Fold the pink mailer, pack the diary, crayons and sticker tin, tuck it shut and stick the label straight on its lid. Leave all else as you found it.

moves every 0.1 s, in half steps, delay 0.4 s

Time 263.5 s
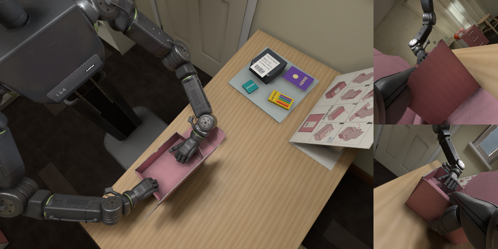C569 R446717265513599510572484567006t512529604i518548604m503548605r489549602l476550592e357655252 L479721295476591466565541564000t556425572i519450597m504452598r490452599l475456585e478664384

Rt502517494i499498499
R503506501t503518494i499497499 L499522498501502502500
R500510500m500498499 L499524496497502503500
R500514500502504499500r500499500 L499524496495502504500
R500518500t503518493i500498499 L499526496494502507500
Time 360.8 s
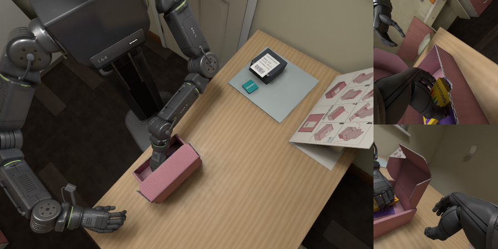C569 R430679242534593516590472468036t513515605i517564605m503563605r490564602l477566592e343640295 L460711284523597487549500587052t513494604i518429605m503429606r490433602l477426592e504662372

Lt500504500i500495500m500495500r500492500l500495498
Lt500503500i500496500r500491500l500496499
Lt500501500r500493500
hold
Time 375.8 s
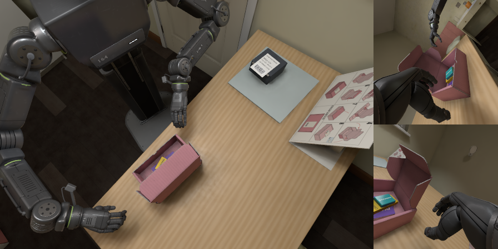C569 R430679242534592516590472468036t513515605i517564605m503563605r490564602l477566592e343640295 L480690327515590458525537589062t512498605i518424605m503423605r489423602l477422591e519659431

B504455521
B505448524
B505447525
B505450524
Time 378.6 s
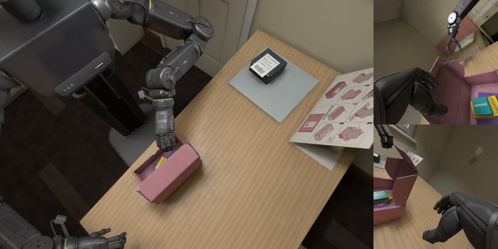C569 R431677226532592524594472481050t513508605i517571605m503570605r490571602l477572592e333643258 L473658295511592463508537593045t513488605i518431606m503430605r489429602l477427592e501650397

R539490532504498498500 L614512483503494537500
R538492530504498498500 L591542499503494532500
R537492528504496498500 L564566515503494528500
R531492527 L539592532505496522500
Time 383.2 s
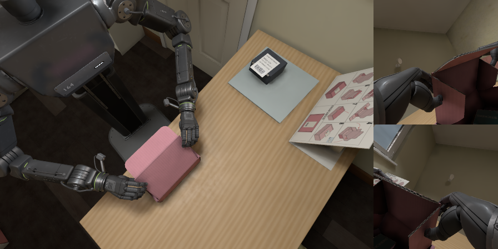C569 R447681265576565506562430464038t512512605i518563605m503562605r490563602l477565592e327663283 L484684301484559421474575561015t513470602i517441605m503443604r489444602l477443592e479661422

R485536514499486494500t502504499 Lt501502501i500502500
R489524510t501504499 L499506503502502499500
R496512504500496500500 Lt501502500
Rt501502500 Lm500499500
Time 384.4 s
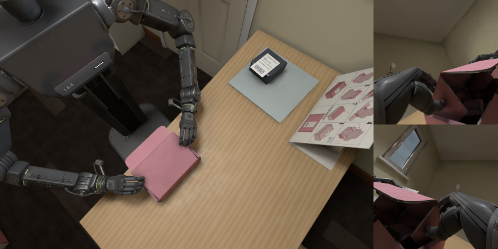C569 R442692269582554517557421477033t513517604i518564606m503563605r490560602l477562592e327658278 L481692304475554420482579559026t512480604i518441606m503441605r490446602l477444592e482659421

R497496499497494499500t500500499i500499500m500500499r500501500l500501500 L496482509502500499500t500506500i500494500m500494500r500490500l501492500
R501480493503488505500t500500499i500501500m500501500r500502500l500503500 L499456512513498509500t501511500i500490500m500490500r500488500l501491500
R504468489505482511500t500499500i500502500m500502500r500503500l500504500 L512444510522492512500t501513500i500487500m500487500r500487500l500488499
R504462485507482514500t500498501i500502500m500503501r500503500l500503500 L522448504526488507500t501511500r500489500l500491500
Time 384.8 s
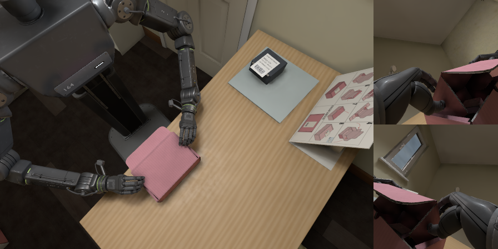C569 R442693270585551515553418480026t512523604i518562605m503561605r490557602l477558592e327660279 L481693305477552418485582556029t512481604i518440605m503440605r489442602l477440592e481661420

R503458479507494519500t500497500i500502499m500503500r500504500l500503500 L529460508531484504500
R502456472505508524500t500492501i500505500m500506500r500508500l500507500 L529472517537484506500t500503500l500499500
R493462472505516531500t501484501i500510500m500509500r500512500l500512500 L527480522542484508500l500498499
R485470474505516536500t501487501i500510500m500507500 L529484521541486506500
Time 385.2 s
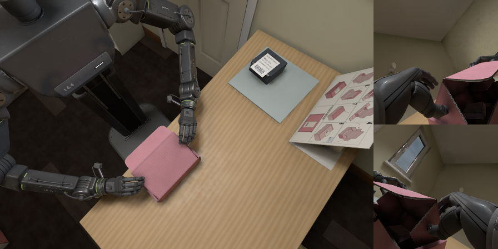C569 R442690268581554522558420484029t512522603i517565606m503563605r490559602l477561592e328656274 L482687306477558422481576562052t513493605i518428606m503428606r489427603l477427592e482657424

R478476475506516539500i500505499 L538492510542494499500
R478478475506514539500i500500499 L550504497540504491500
R481472480506512535500i500497500r500501500 L561516483536514482500
R486462489505506527500 L568526475530522476500
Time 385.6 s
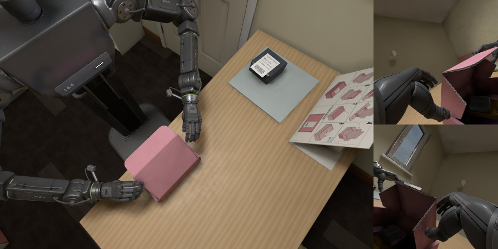C569 R442683264572565522569431478048t512511604i518573606m503570605r490569602l476571592e326648267 L487682309482574435471559575060t513497605i518425606m503425606r489424602l477425592e486651428

R492434511504492516500 L568534470525528474500
R498410528501480506500i500499500 L568538470524528472500
R502404535500474500500 L562538471521526476500
R504410534498474496500e513408469 L553536476518522478500
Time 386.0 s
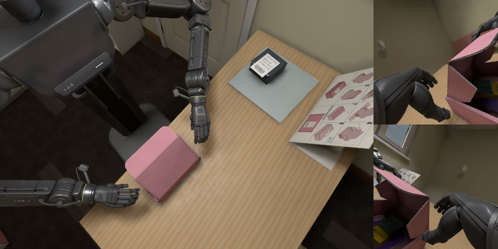C569 R439680260559578519580447470055t513506604i518575605m503572605r490572602l477574592e323637260 L495684309485587452475543587060t513497605i518425606m503425606r489424602l478425592e499640423

R503420532500476496500e515418477 L543532478515520481500
R502444521e512446485 L527520486
Re508470489 L513508494505506493500
hold
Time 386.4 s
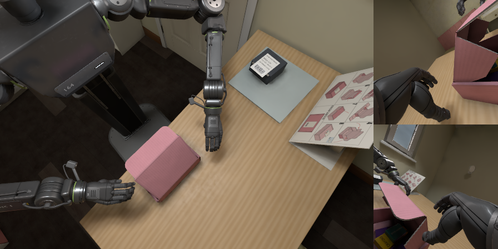C569 R438667263552582525585453477054t513506604i517573605m503572605r490573602l477574592e324621253 L507691304492595468496532595060t513497605i518425606m503425606r489424602l478425592e509630409

hold
hold
hold
hold
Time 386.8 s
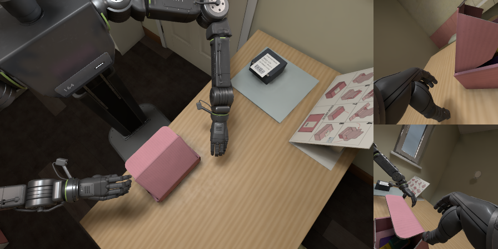C569 R438656266550581530586452485054t513506604i517573605m503572605r490573602l477574592e326610251 L513696301498597475507525597060t513497605i518425606m503425606r489424602l478425592e512628402

hold
R500500504
hold
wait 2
R533500503498500501500 L488502486513510498500
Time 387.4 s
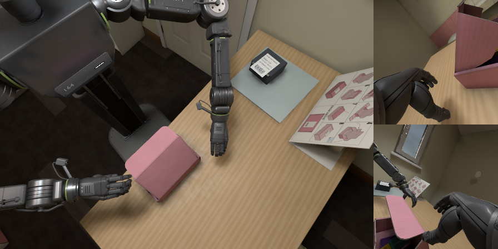C569 R439656267550581530586452486054t513506604i517573605m503572605r490573602l477574592e326610250 L513696301498597476507524597060t513497605i518425606m503425606r489424602l478425592e512628402

R567502504 L478506469523520497500
R593504502 L470510454532528497500
R598502502 L469512451535532498500
R580502507 L466510450534534496500
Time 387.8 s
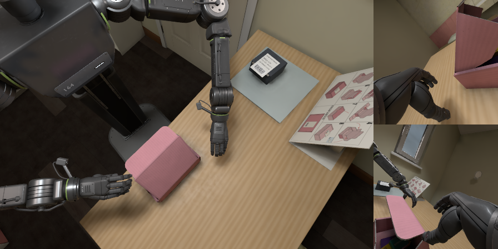C569 R439656267550581530586452486054t513506604i517573605m503572605r490573602l477574592e326610250 L513696301498597476507524597060t513497605i518425606m503425606r489424602l478425592e512628402

R555500512 L460510448529536499500
R530498516 L456510444520538504500
R513498521 L452514441509540509500
R495502534 L449516438497542513500
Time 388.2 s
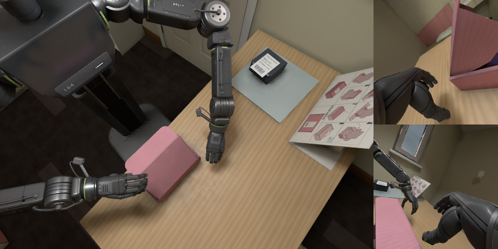C569 R453657267549582530587453486054t513506604i517573605m503572605r490573602l477574592e338619246 L509698295497600493522508597060t513497605i518425606m503425606r489424602l478425592e513629389

R482504554 L445520436490540516500
R473506570 L436526436488530515500
R472508573 L428530438490520512500
R482514563 L433528451494510505500e457520441
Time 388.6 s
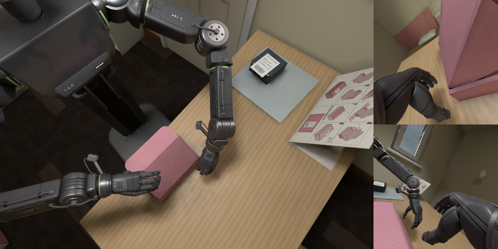C569 R460657270550582530587452486054t513506604i517573605m503572605r490573602l477574592e346624246 L502700285496600508544495590060t513497605i518425606m503425606r489424602l478425592e510632372

R495520547 L444522470
R508526534 L462512490
R514532527 L476504505
R504538525498500487500 L488500511
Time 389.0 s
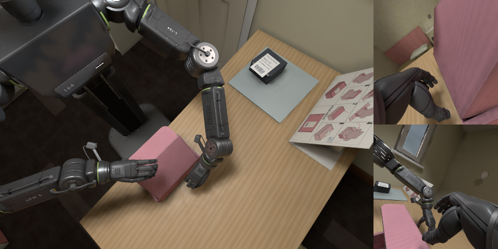C569 R457659280550582529587452486054t513506604i517573605m503572605r490573602l477574592e343631249 L491705273487599504561505579060t513497605i518425606m503425606r489424602l478425592e501639358

R488546524496500475500
R475552522494500465500
R471556519493500463500
R478556513495500471500
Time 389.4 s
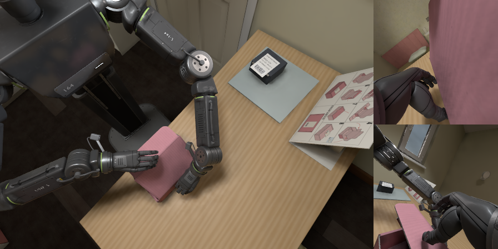C569 R457663287550582529587452486054t513506604i517573605m503572605r490573602l477574592e344638252 L483708270487599503563506578060t513497605i518425606m503425606r489424602l478425592e498641354

R487554509497500481500t498499500
R493550504497500486500
R496546502499502489500t497499500
R508536498504504503500t496500500 Lt502499500
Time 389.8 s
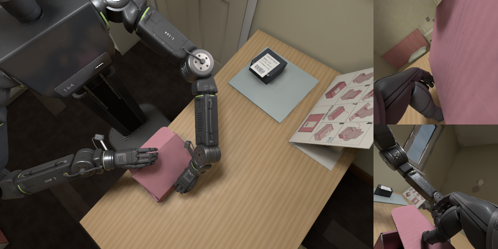C569 R455671290564572527577437488054t514506604i517573605m503572605r490573602l477574592e337650262 L482708270487599503563506578060t512497605i518425606m503425606r489424602l478425592e498641355

R517526494508508516500
R527520491511508526500t495501500
R526516489510508529500
R519510493506506521500t495504500 Lt503499500
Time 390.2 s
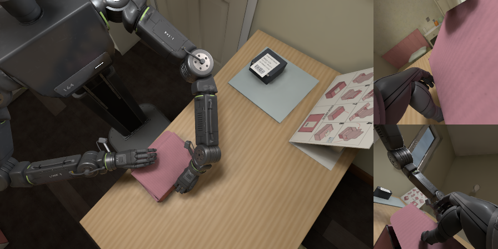C569 R453680291571566526570429488055t515505605i517573605m503572605r490573602l477574592e333658272 L482708270487599503563506578060t512497605i518425606m503425606r489424602l478425592e498641354

Rt495505500
Rt494506500
Rt494507500 Lt504499500
Rt494507500
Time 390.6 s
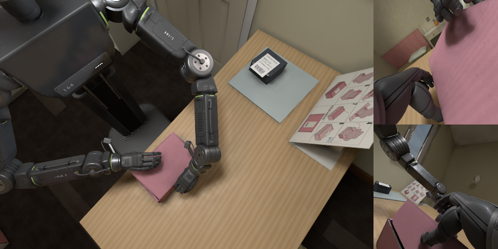C569 R456684290563572528577440481058t514502604i517573605m503572605r490573602l477574592e338657269 L482708270487599503563506578060t511497604i518425606m503425606r489424602l478425592e498641354

R502502499500500496500t495508500
R503510501497500486500 Lt505499500
R501522506496498475500t495508499
R498530510495498473500t495508499
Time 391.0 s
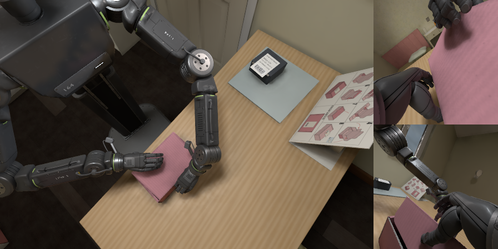C569 R457685289560575528580444479057t513503604i517573605m503572605r490573602l477574592e339656267 L482708270487599503563506578060t511497604i517425606m503425606r489424602l478425592e498641354

R495532512495500476500 Lt506499501
R492530511496500484500
R489526510495500491500t496503500
R490518507493500504500 Li501499499
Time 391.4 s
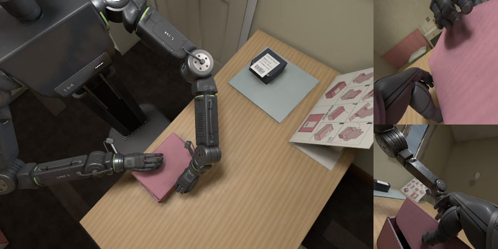C569 R457686290564571528576439480055t513505604i517573605m503572605r490573602l477574592e338659271 L483708270487599503563506578060t511497604i517425606m503425606r489424602l478425592e498641354

R492512506488500517500t498501501 Lt506499500
R493508504486502525500t498499500
R491506505485502528500t498498500
R491506505487502527500t498498500e511474456
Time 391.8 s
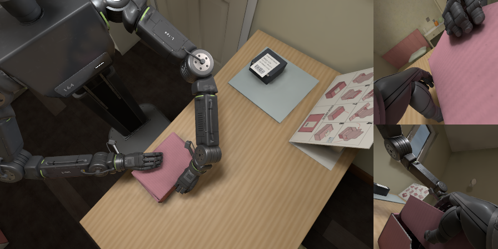C569 R456691292572565527569431481050t511510604i517573605m503572605r490573602l477574592e336665280 L483708270487599503563506578060t512497605i517425606m503425606r489424602l478425592e498641354

R493506504490502525500t498499500 Li500500501
R493506504494504523500t498500500
R494506505495504525500t499500500i500498500
R495506507495504525500t501499500 Lt503499500i499501500
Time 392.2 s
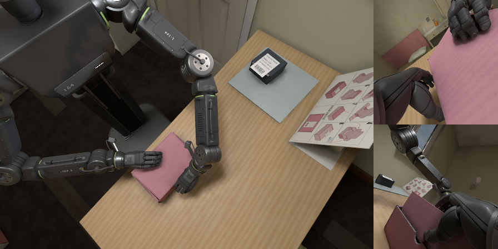C569 R454693292565573522576437485051t512509605i518573605m503573605r490573602l477574592e336662276 L483708270487599503563506578060t513497605i518424605m503425606r489424602l478425592e498641354

R496506506495504525500t502499500m500498500
R496506506494504523500i500498501 Lt502499500
R496506506495504525500t502499500m500497500 Lt501499500
R496508506493504530500
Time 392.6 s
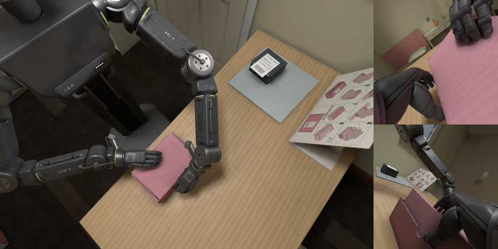C569 R453695293552584516585450486054t510507604i518574605m503574605r490573602l477574592e338659270 L482708270487599503563506578060t515497604i518424605m503425606r489424602l478425592e498641354

R497512508491504536500 Lt500499500
R497514508489504537500
R499514507491502531500i500500499m500496500 Lt499499500
R498514505495502521500i500501499 Lt498500500
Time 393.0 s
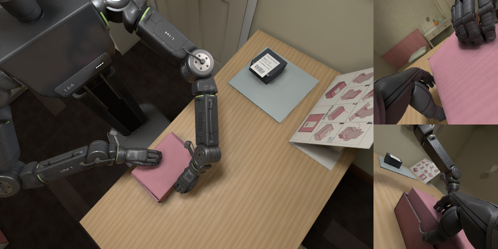C569 R452697293539591511592463486054t512506604i518572606m503574605r490573602l477574592e343658267 L482708270487599503563506578059t515497604i517425605m503425606r489424602l478425592e498641355

R499516503
Ri500501500
R498506501 Lt499501500
Rm500498501
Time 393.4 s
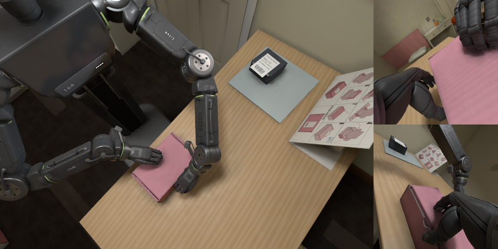C569 R451699294519598506597482485054t513506605i518571606m503573605r490573602l477574592e351658265 L482708270487599503563506578059t515496604i517425605m503425606r489424602l478424591e498641355

hold
R498504501501500502500
hold
hold
